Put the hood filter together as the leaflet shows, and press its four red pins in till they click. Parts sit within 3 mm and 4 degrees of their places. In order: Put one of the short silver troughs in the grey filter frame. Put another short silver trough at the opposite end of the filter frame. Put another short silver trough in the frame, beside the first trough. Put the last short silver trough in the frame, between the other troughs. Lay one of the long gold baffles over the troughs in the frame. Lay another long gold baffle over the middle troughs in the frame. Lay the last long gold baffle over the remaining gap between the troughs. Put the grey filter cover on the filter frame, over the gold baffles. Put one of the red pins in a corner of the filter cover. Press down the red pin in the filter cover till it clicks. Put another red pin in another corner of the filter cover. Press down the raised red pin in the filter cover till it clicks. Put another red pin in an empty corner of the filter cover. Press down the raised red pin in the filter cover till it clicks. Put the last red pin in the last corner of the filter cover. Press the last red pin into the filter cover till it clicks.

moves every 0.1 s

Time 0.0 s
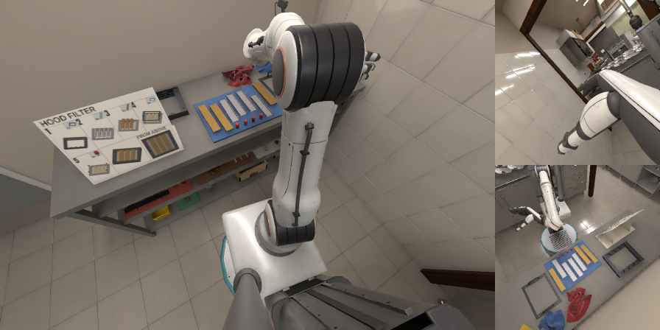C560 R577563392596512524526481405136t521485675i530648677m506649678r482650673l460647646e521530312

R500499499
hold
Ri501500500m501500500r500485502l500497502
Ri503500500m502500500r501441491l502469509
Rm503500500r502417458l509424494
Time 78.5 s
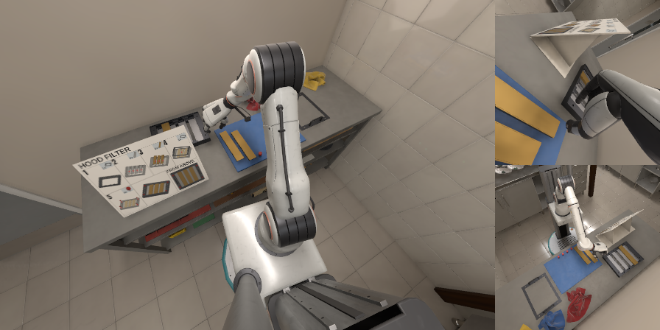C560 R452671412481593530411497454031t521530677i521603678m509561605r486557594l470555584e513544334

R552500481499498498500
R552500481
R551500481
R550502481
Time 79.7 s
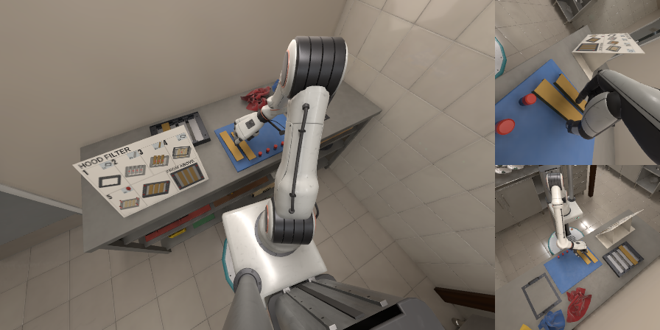C560 R491680398481594529413497451031t521530677i521603678m509561605r486557594l470555584e528541332

hold
hold
hold
R499500499
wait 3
R501502499
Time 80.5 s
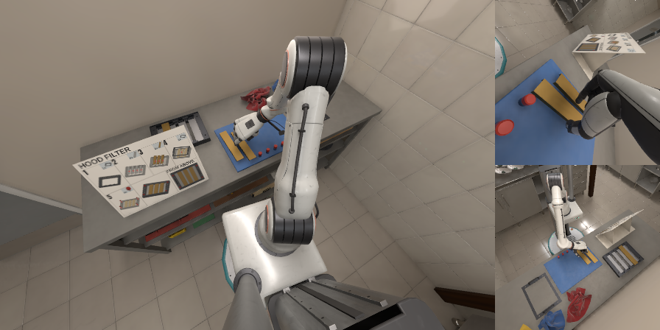C560 R491680398482594529413498451031t521530677i521603678m509561605r486557594l470555584e528541332

R502506499
R502510499
R501511499500499501500
R501508499
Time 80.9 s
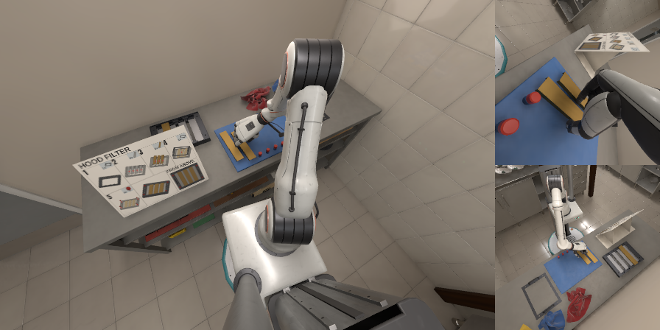C560 R491684398481594528413497451030t521530677i521601678m509561605r486557594l470555584e528543334

R500505498i500501500
R499504498i500502500
R500503499
hold
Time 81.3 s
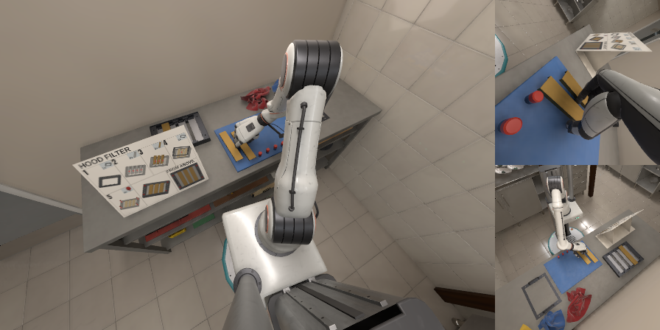C560 R492685398481594529413497451030t521530676i521603678m509562605r486557594l470555584e528544335

R500502499500500500500
R499502499
hold
Rt501502500i500498500
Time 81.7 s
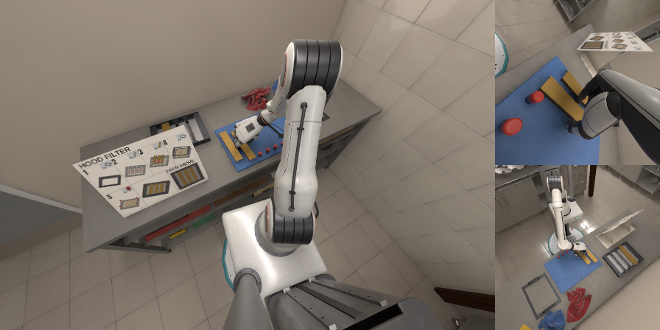C560 R492685398482594529413498451030t520531676i521603678m509562605r486557594l470555584e528543335

Rt501505500i500496500
Ri500496500
Ri500501500
Rt501505500i500501500
Rt501506500
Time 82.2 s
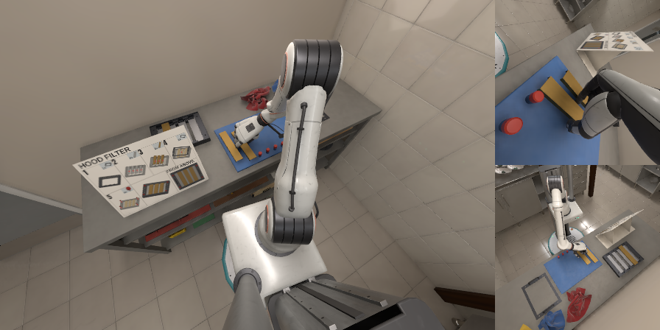C560 R492685398482594529413499451028t521532677i522602678m509562605r486557594l470555584e528543335

hold
Rt501507500
hold
Rt501508499
Rt501509499
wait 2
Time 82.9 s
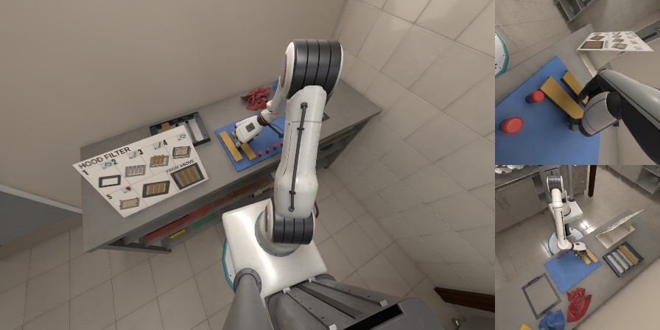C560 R492685398482594529413499451023t520537677i522602678m509562605r486557594l470555584e528543335

Rt501507499
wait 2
Rt502507499
Rt502505499i500497500
Rt503511497i501491498m500500497r500500497l501501497
Rt503517496i502486497m500500495r500500496l501501496
R499501499t503517496i501487497r500500496
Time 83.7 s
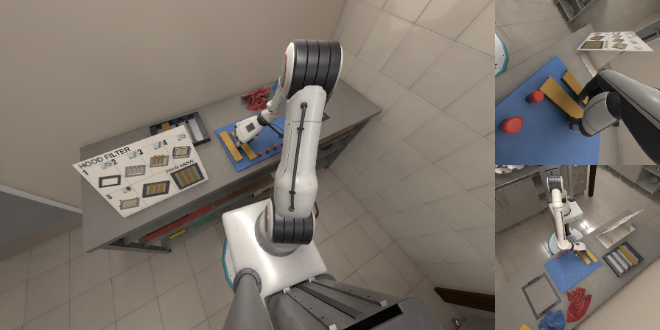C560 R492685398482594529413499451020t520538677i522599677m509562601r486557590l470556581e528544335

R499497498m500500495r500500496l501501496
R499490498m500500496r500500496
R499478499m500500496r500501496l500501497
R497470500m500500496r500501496l500501497
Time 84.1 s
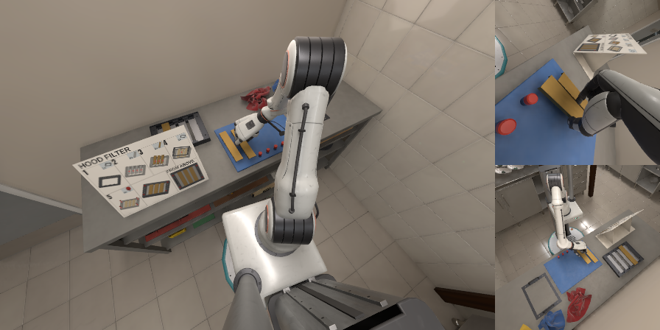C560 R491679398481594529413498451020t521539676i522599677m509562596r486558585l470558577e528541332

R483470503m500500496r499501496l500501497
R467475507t501515497m500500496r499501496l500501497
R455486509500501500500m500501497l500501497
R450495510501501501500t501515496m500501497r500502498
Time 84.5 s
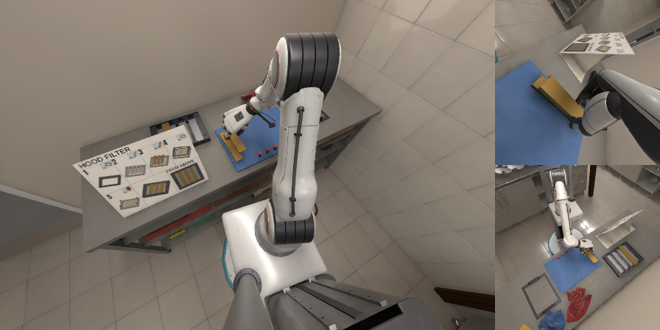C560 R476671401482594529413498451020t521540677i521599677m509562591r486559581l469559573e523538328

R448499510501501501500
R449499510501501501500m500501499r500502498
R449499510502501501500
R449499510502502502500
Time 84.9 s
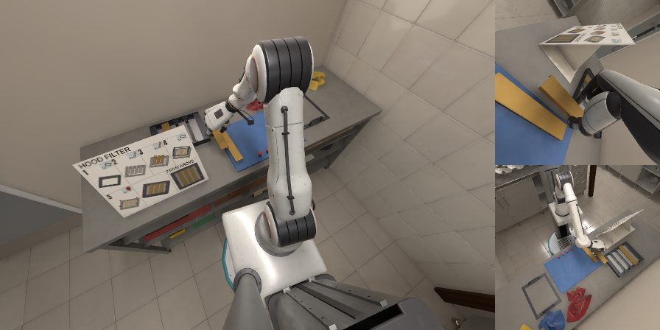C560 R453671406483594530412499453020t521540676i521600677m509563589r486561579l469559572e513541330

R450499510
R449499511502501502500
R449499510502501501500
R449499510502502501500
